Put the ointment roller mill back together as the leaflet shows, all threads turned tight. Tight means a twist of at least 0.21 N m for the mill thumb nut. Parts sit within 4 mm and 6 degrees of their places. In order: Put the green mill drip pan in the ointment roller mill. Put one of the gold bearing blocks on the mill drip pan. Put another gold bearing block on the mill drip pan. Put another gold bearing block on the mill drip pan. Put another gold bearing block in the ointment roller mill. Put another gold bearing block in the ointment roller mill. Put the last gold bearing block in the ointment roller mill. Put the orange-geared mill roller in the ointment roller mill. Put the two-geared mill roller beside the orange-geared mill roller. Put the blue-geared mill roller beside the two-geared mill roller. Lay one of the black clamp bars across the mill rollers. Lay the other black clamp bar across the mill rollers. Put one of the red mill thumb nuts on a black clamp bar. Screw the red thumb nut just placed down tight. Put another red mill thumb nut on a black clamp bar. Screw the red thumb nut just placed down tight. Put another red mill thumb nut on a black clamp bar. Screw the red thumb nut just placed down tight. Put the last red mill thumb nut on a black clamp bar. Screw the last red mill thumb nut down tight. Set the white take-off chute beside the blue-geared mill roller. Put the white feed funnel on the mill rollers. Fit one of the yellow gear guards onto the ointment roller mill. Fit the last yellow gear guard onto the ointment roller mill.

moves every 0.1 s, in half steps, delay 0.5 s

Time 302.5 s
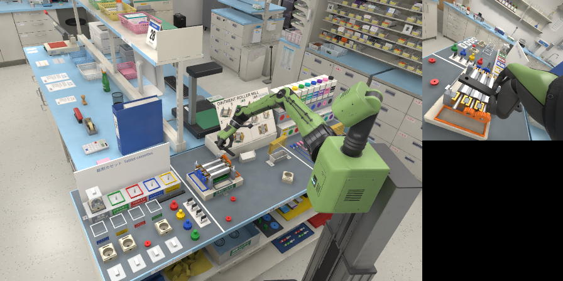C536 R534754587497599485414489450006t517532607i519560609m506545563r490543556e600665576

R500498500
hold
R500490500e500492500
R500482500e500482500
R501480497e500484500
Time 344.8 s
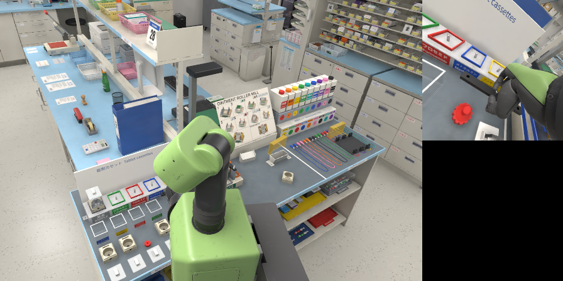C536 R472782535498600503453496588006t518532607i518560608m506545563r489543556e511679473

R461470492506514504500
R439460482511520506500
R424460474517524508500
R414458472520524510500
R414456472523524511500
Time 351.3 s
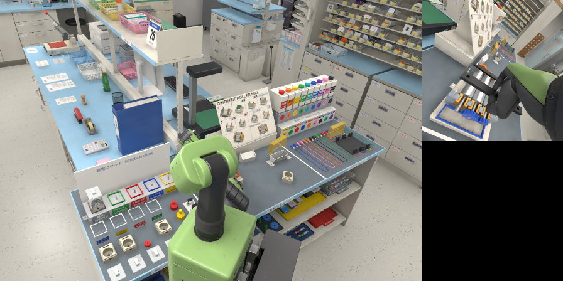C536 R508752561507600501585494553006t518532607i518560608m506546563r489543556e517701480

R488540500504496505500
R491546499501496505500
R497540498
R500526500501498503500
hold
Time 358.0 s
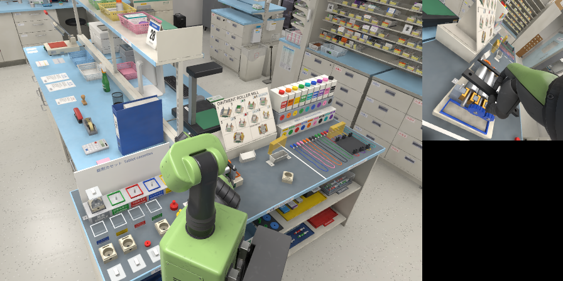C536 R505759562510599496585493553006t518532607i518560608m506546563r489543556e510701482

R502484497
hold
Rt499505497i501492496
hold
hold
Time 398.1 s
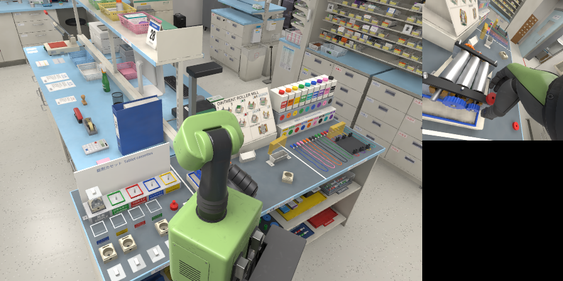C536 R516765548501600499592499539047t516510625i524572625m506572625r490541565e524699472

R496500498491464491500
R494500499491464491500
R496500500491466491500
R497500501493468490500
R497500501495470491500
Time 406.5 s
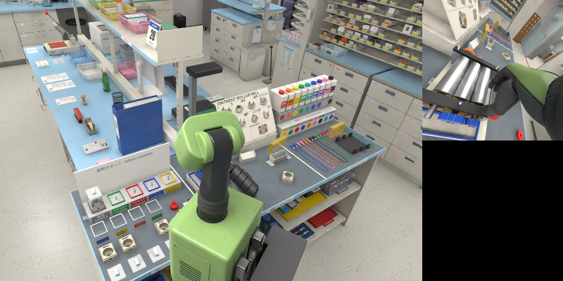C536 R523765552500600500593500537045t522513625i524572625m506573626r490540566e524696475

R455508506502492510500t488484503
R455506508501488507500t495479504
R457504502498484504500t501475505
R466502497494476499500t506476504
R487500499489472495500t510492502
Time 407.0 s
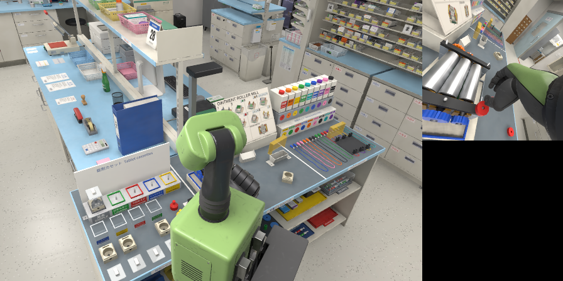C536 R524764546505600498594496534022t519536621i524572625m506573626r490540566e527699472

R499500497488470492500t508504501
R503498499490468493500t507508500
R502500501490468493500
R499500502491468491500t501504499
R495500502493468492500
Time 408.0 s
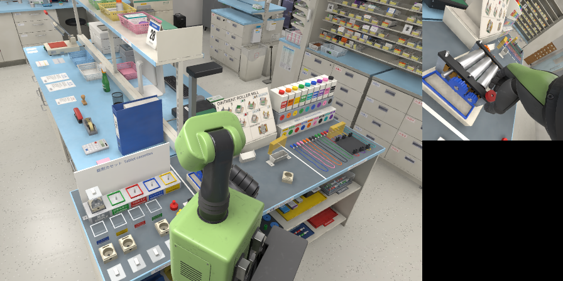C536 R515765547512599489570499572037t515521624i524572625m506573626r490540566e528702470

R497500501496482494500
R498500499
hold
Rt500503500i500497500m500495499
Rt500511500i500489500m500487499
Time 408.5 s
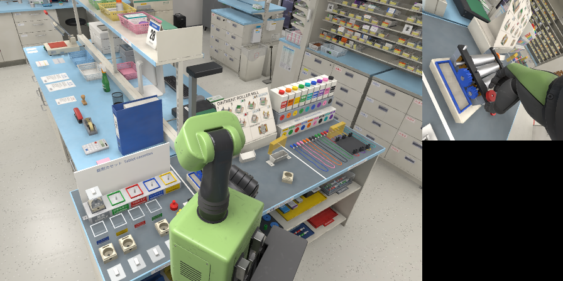C536 R515765546523597488548499588036t515521624i524572625m506573626r490540566e532703469

Rt500511500m500488500
Rt500511500i499490500m500491500
Rt501505498i499500499m500499498r500500499
Rt502517494i498495498m499494496r500500497
Rt503527488i498490495m499488493
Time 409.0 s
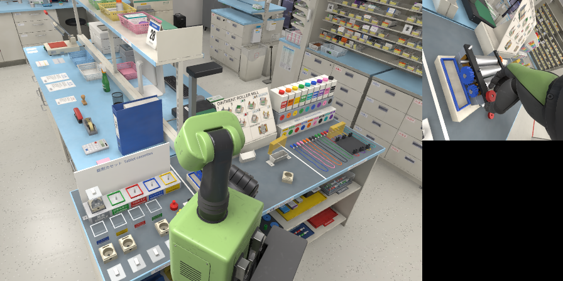C536 R515765546526596489541500591029t515524624i524569625m506568625r490540566e533703468

Rt502519493i499492497m499490496r500500497
Rt501519494i499490497m500488496r500500497
hold
R499500502502502501500t500519494r500500497
R500500500501508503500i499492498r500501497
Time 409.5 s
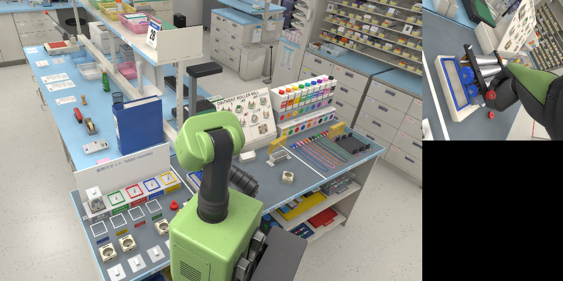C536 R514765546526596489541500591019t516530624i523565625m506565625r490540564e533704468

R500500500502516505500
R500500500503524508500r500501497
R502500501505530509500
R503500499507532510500t502522493m499488495r500501498
R503500499508534511500t503522493
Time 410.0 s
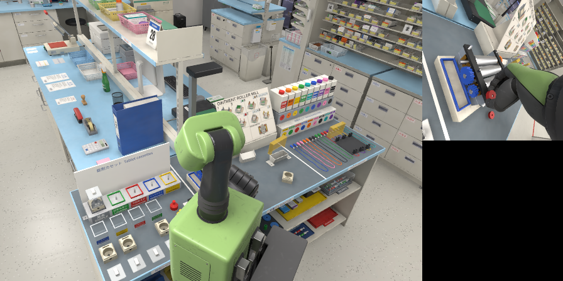C536 R515765546526596489542499591019t516530624i523563624m506564625r490540560e533704468

R503500499509534509500t504525491i499492497m499486494r500502499
R504500497507534508500t505528489i499490496m499485493
R502500496507534508500t505529488m499484493
R502500496509534509500
R502500496512534508500i498491497
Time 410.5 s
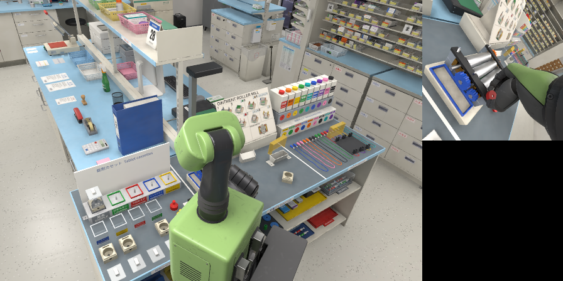C536 R515765547514598488565499576019t513530624i523562625m506564625r490542556e528702470

R502500496512534508500
R502500496512532508500
R501500494513532506500
R501500494514532507500t506528489i498490497
R500500496514532507500
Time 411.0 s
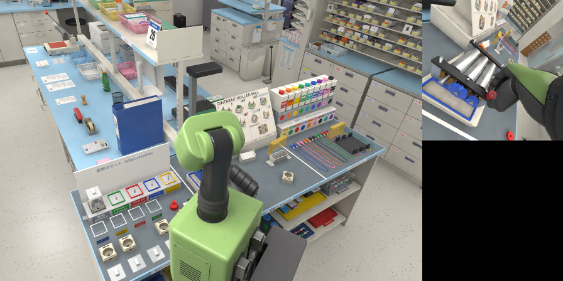C536 R515765547504600494585500552018t513531624i524561624m505565625r490543556e525700471

R500500496516532508500
R498500495515532505500
R498500495513528506500
R497502496509522504500
R497500496505512503500t502528489i498488496
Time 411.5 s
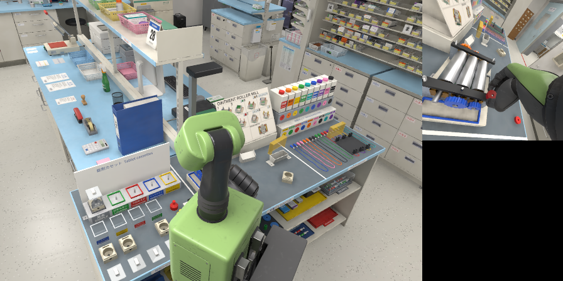C536 R515765547498600507597500525018t515531624i523562625m505564624r490543556e523700471

hold
hold
R499498497
hold
hold
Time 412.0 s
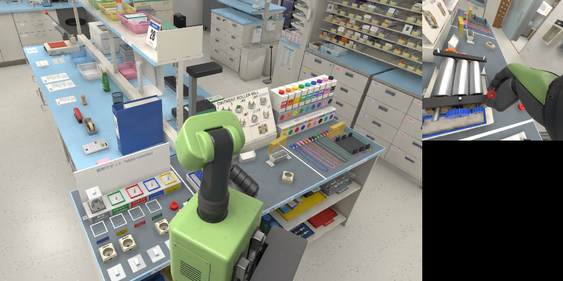C536 R515765546497598517600502504018t516531624i523562625m505564624r490543556e522700472

hold
Rt501524491i499490497m500487496
Rt500510497i500496498m500495498
Rt500499500i500501500m500501500
Rt500498500i499502500m500502500
Rt500497500i499503500m500503500
Rt500497500i499504500m500503500
Rt500493500i500508500m500507501r500498504
Ri500508500m501505501r500497506
Ri501505500m501503501r500498507
Rt499499500i500501500r500499506
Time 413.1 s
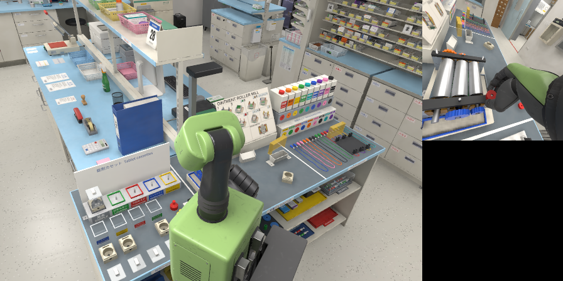C536 R515765546497598517600502503023t516528624i524564625m505566624r490543556e522700472

Rr500500504
Ri500499500r500500503
hold
hold
R499500502498492499500
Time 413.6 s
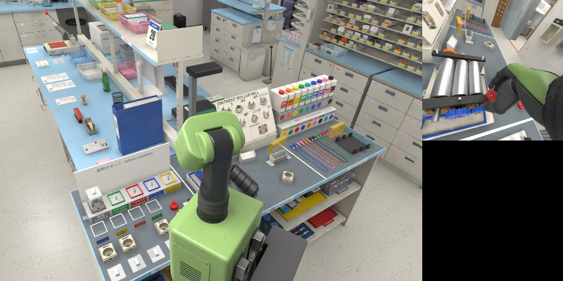C536 R515765546497598517600502504037t516521624i524573625m506572625r490541562e522700472

R499502502495484497500
R499502502488476497500
R499500502485472495500
R499498502485468495500
R498500504485468495500
R499500502486468493500
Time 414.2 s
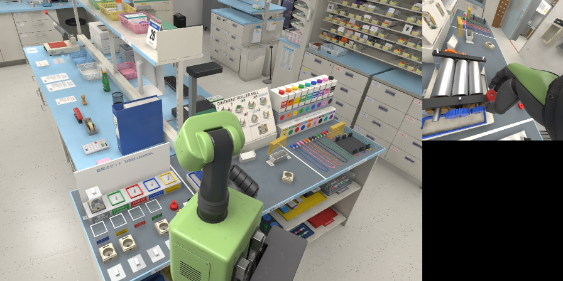C536 R515765546497599516600502508036t515521624i524572625m506572625r490541566e523700471

R499500502486468493500
R497500501487468494500
R497500501488466492500
R497500501488466492500
R499500502490466493500
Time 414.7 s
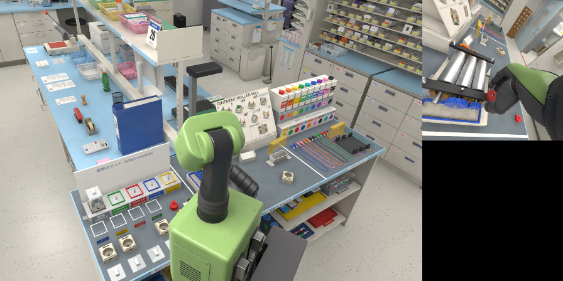C536 R515765547499600502594500534036t515521624i524572625m506572625r490541566e524700472

R497500501491466491500
R497500501491466491500
R497498501493468492500
R498500499493468490500
R496500500493468490500
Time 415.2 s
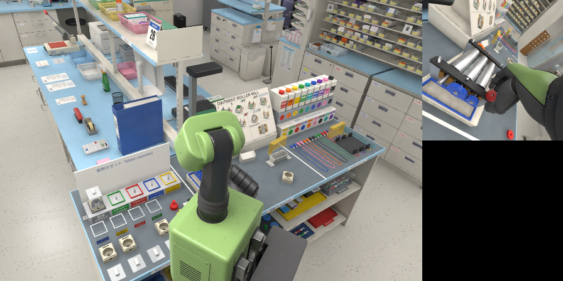C536 R515765546506599492581500559036t515521624i524572625m506572625r490541566e526701471

R496500500495470491500
R498500499498482495500
hold
hold
R497500501500500500500t500504500i500496500m500496500
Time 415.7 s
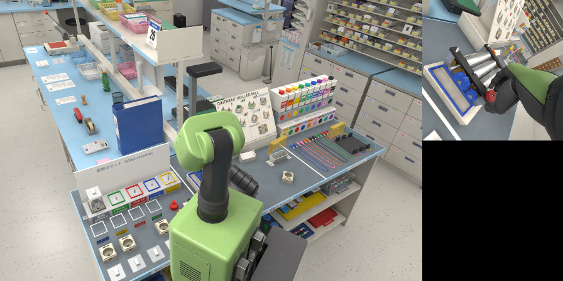C536 R515765546519597488557500582036t515521624i524572625m506572625r490541566e530703469

Rt500511500i500488500m500488500
Rt500511500m500488500
R501500498t500510500m500495500
Rt500501500i500499500
Rt501512497i499494498m500493497r500500499
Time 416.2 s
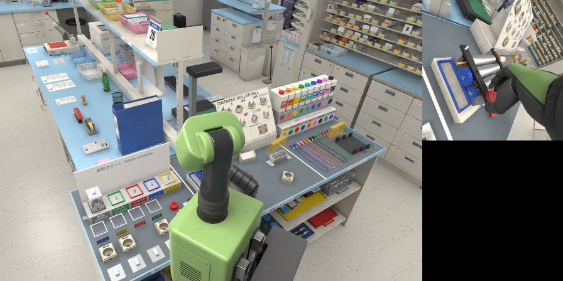C536 R514765547523597488547499588035t515522624i524572625m506571625r490541566e532703469

Rt502523492i498488496m499487494r500500497
Rt503531487i497484494m499483492
Rr500500497
Rt502530488i498482494m500482493r500500497
R500500500500502500500t501529488i498482493
R500500500501508503500r500500497
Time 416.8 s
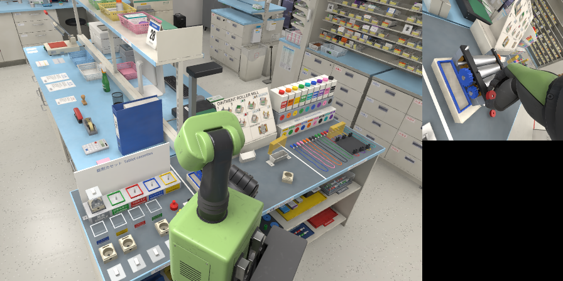C536 R514765547523597488547499588021t515529625i524564626m506565626r490541565e532703469

R500500500502514505500
R500500500504522506500i497483494r500501497
R501500498507530510500
R503500499507532510500
R504500497507534510500i498486495m498482492r500501498
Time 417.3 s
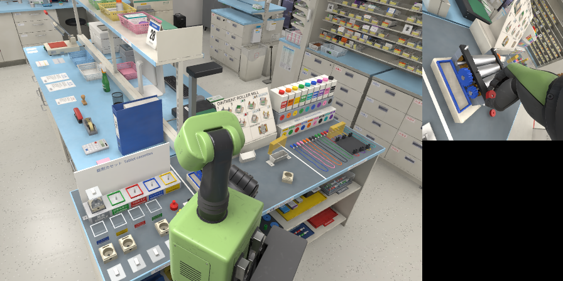C536 R515765547522597488550499587018t517530624i524563626m507564626r490541560e531703469

R503500495507534508500t506531487
R503500495509534509500
R503498495509534509500
R503498495510534507500
R503500495510534507500t509530488m499481491r500501500
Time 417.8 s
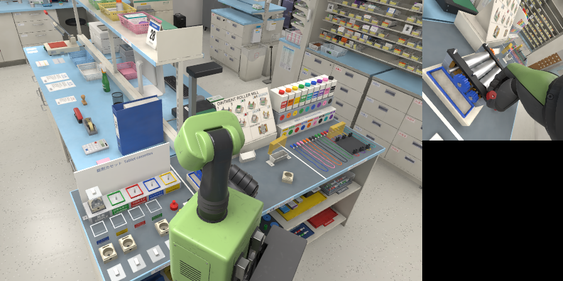C536 R514765547513598489568500574018t512529624i523560625m507564626r490542557e529702470

R501500494512534508500
R502500492514534507500
R502500492514534507500
R501500494514532507500t511530487
R499500493515532505500
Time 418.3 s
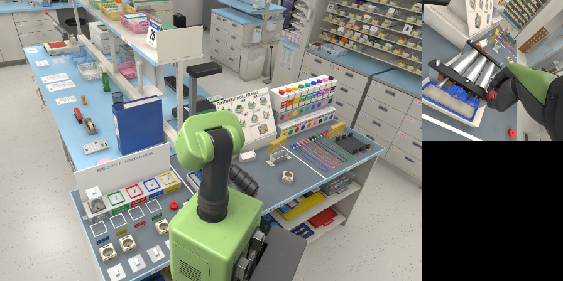C536 R515765547502600496588500548017t511530624i524559625m506565626r490543556e525700471

R500500491514528504500
R499500493509522504500
R499500493505514503500
Rt512530488m498479491
hold
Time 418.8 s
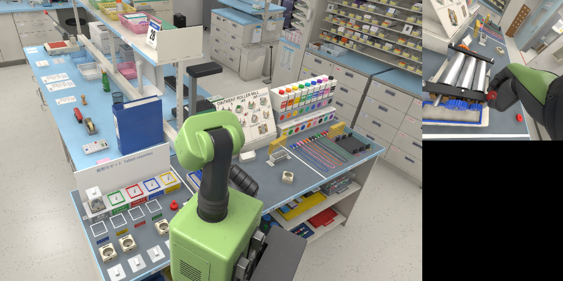C536 R515765547498600508597500524017t511530624i524559625m507565626r490543556e523700472

hold
R499498497500500500500t513530488
hold
hold
hold
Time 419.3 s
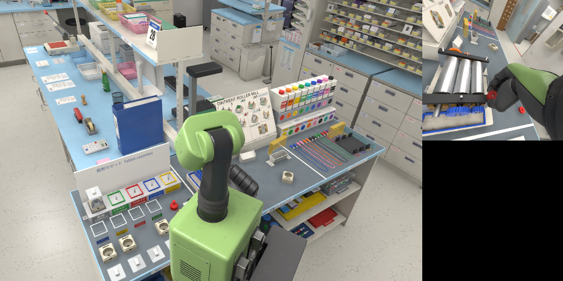C536 R515765547497599515599501511017t512530624i524559625m507565626r490543556e523700471

Rt507519494i498493497m499487495
Rt501503499i500499499m500498499
Rt500499500i500501500m500501500
Rt500498500i500502500m500502500
R499498497t500497500i500503500m500503500
Rt501495500i500508500m500505500r500499502
Rt501493500i500512500m500507499r500499505
Ri499510500m499504499r500497507
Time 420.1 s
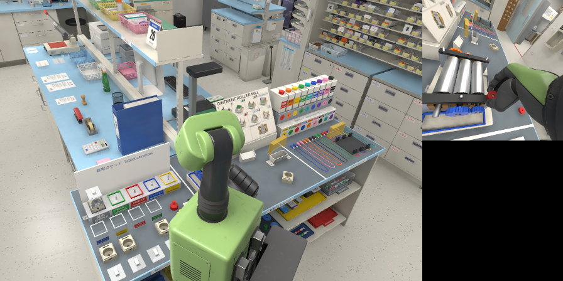C536 R515765547497599514599501512018t513529624i524560625m507566626r490543556e523700471

Rt501497500i499505500m499501499r500498507
Rt501500500i499500500
Rm500499500r500500503
hold
hold
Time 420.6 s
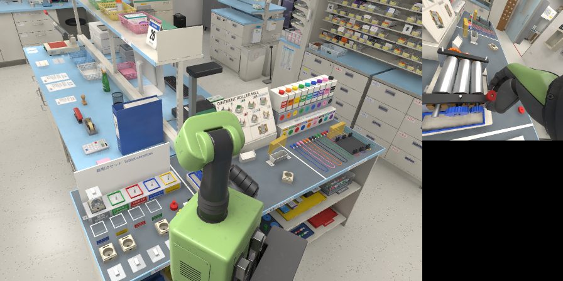C536 R515765547497599515599501511034t514522624i525571625m507573626r490542559e523700471

R498500499496494498500
R498502499492486498500
R497502501488478497500
R499500502486472496500
R499498502486470493500
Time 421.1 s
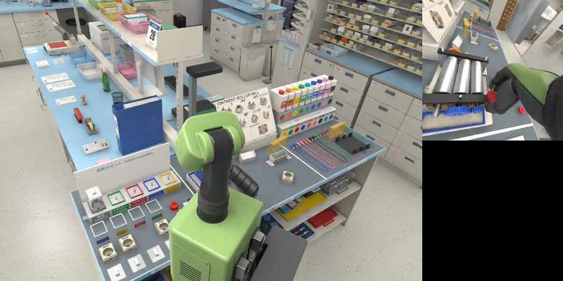C536 R515765547497599515599501511036t515521624i524572625m506573625r490541565e523700471

R499500502486468493500
R499500502486468493500
R499500502486468493500
R498500504488466492500
R496500503490466493500
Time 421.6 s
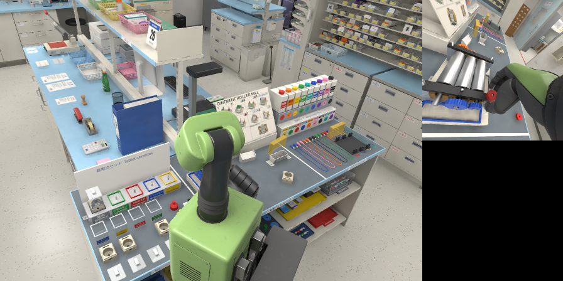C536 R515765546498600505596500528036t515521624i524572625m506573625r490541566e523700471

R497500501490468493500
R498500499491468491500
R497500501491466491500
R497500501493466492500
R498500499493468490500
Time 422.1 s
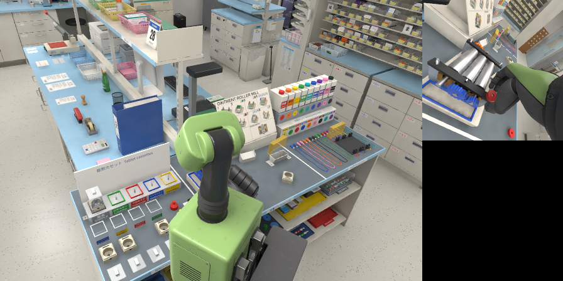C536 R515765547506600492581500559036t515521624i524572625m506573625r490541566e526701471

R496500500494472493500
R497500501495482496500
hold
hold
Rt500503500i500496500m500496500
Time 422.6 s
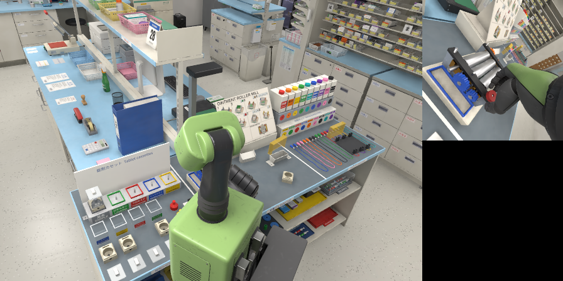C536 R515765547516598488562500578036t515521624i524572625m506573625r490541566e529702470

Rt500511500i500489500m500489500
Rt500511500i500489500m500488500
Rt500511500i500490500m500490500
Rt501505498i500499499m500498498
Rt502517494i499495497m499493495r500500498
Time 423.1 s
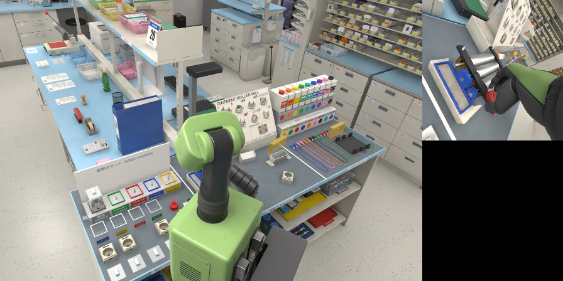C536 R514765547520597487553500585035t515522624i524572625m506572625r490541566e530703469

Rt503528488i498490495m499487493r500500497
Rt503527489i498489496m499486494
Rt503528489i498486496m500484494r500500497
Ri498486495r500500497
R500498500502502501500
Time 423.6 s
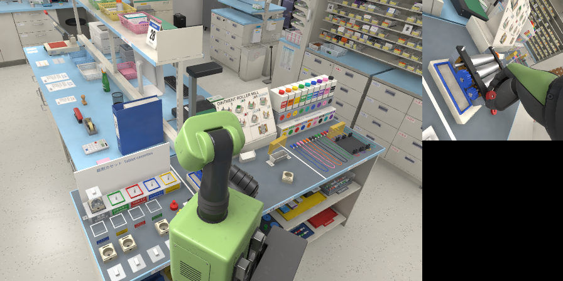C536 R514765547520597487553500585021t515528625i524563625m506565626r490541566e530703469

R500498500501508503500i498486495r500500497
R500498500503514504500
R503498499506524507500
R503498499507530508500i498487496r500501498
R503498499507532508500
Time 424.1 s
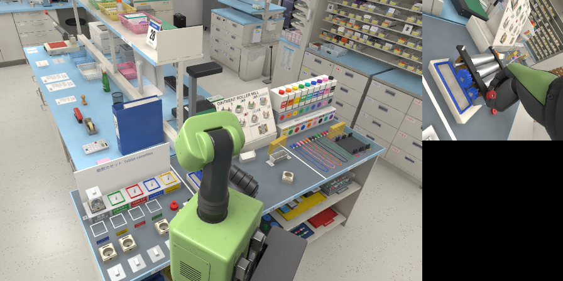C536 R514765547520597488554500584019t515530624i524563625m507565625r490541560e530703469

R503498499507532508500t507529488i498490496r500501498
R502498496509534509500
R502498496509534509500m498483492r500501499
R504498497510532507500
R504498495510532507500t512528489
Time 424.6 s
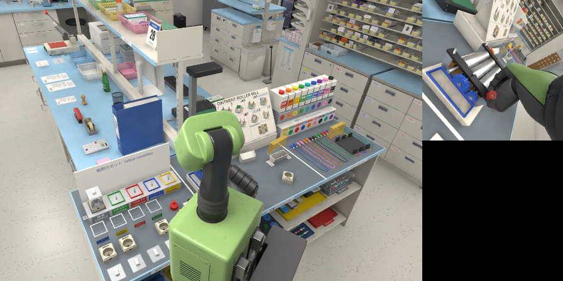C536 R514765547512599489570499571018t512530624i524560625m507565625r490541557e528702470

R503496495512534508500
R503496495513534506500t515528489
R503498495513532506500
R503498493513532506500t517528489i496490497
R502498492514528504500
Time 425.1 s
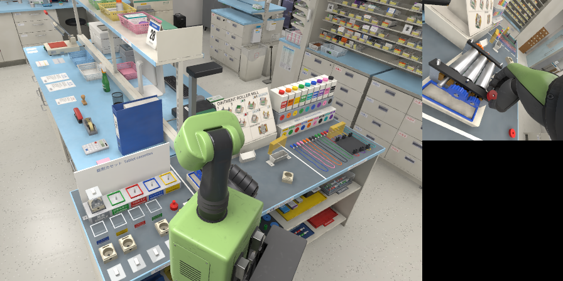C536 R514766547503600495586500551017t508531623i525560624m506565625r490543556e525701471

R501498494512522503500t518529488i496489496
R499498497507514503500
hold
Rt519529488i497486495
hold
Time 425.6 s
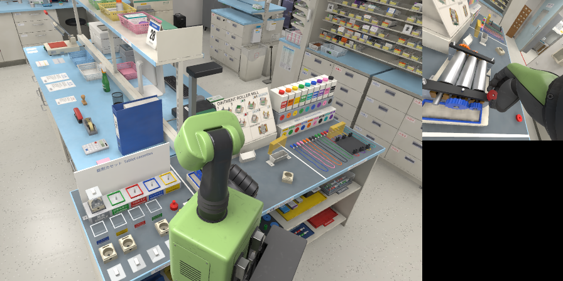C536 R515765547498600508597500523018t508531623i524562625m506565625r490543556e523700471

hold
Rt520530487i497486494m499484493
hold
R499498497t511528488
Rt498518493i498487495m499483493
Rt489507498i499490497m500487496
Ri499490497m500488496
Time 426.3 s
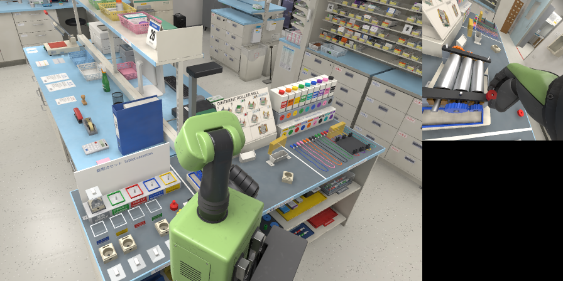C536 R515765546497599511598501518018t510530624i524562625m506565625r490543556e523700471

R486496491t490506498i499489497m500487495
R495498496500500500500t490507497i499487496m499486494 B500500500
Rt490508497
Rt491509496i499486495m500486494
Rt491511496
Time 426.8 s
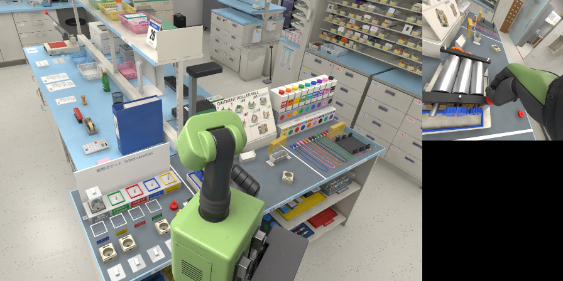C536 R516765547497599512599501517000t529553616i522557624m506559624r490543556e524700472

Rt493510495m500486493r500501500
R491500496t492505498i498490496m500490495r500500501
Rt489489503i500502499m500502498r500499505
Rt489472506i500514501m501513500r500497509
Rt489468506i501517501m500516500r500498508
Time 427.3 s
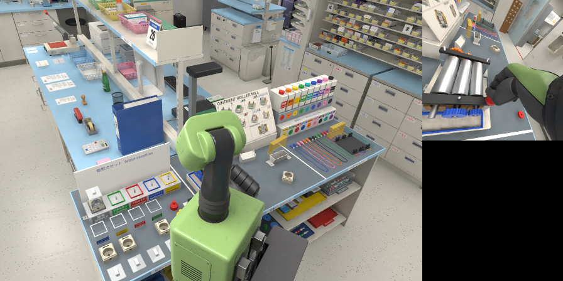C536 R517765547498599512599500516000t529552617i523556625m505557625r490543556e524700472

Rt488467507m500515501r500499505
Rt487470505i500506500m500506501r500500502
Rt485477502i500501500r500500501
Rt494495500
Rt500505500
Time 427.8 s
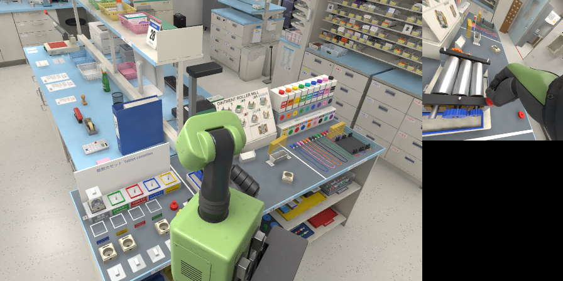C536 R517764548497599512599501516010t526542619i523567626m506567624r490540564e524699472

R502500501t504509501
hold
Rt502503500
R498498499
R496498498498496499500
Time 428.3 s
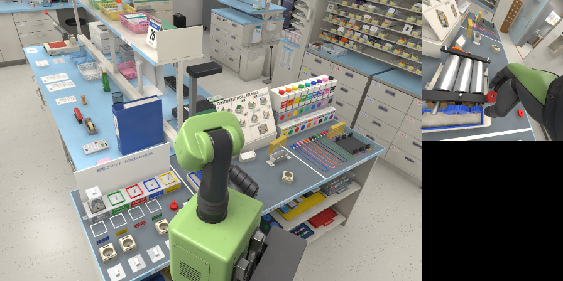C536 R516765547497599512599501517045t511513624i523573626m506573625r490540566e523700472

R493498497494490499500
R493500497490484498500
R496500500490480498500
R497500501491478496500
R499500502491478496500
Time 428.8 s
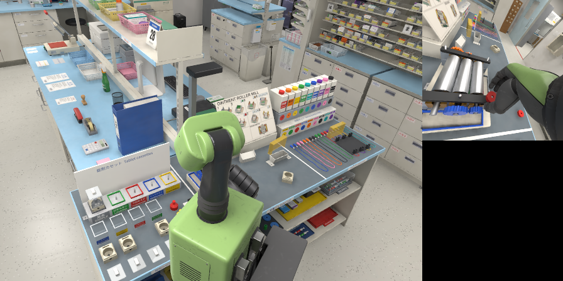C536 R516765547497599511599501517037t515521624i523573626m506573625r490540566e523700472

R510500516494484499500
R521502536498492504500
R531502539
R535500525t500501500
R535498505498502495500
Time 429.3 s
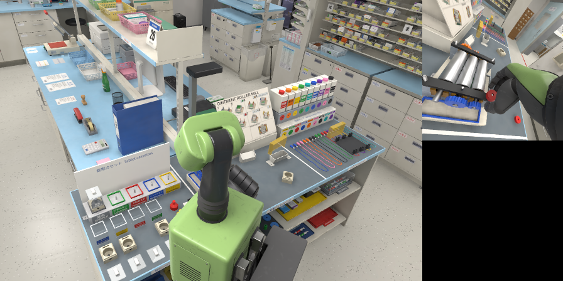C536 R515765546499600503594500533037t515521624i523573626m506573625r490540566e524700471

R532498484495504491500t498504500
R522498468494506489500t496504500
R507500457495504487500t492502500
R492502456
R480504462497498496500t481498500
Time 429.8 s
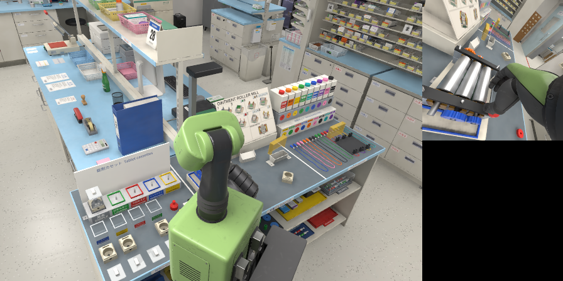C536 R521765553498600501593501538039t519519625i523573626m506573625r490540566e523695475

R472504476501496503500t475494501
R466504488501494507500t472488501
R471504502502492510500t470483501
R481504513503492508500t471478501
R497502512502494505500t474475501
